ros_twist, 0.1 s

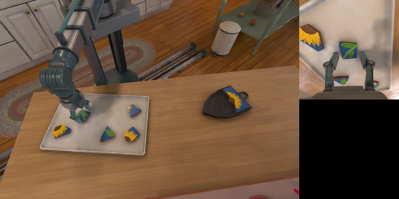R 560 -404 35, 0 0 -100, -49 87 0, 60. Camera 1006 -381 627, -45 35 -82, 62 78 -1

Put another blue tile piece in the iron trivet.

twist: {linear: {x: -0.004, y: 0.005, z: -0.006}, angular: {x: 0.00, y: 0.00, z: 0.00}}
gripper: {position: 0.060}
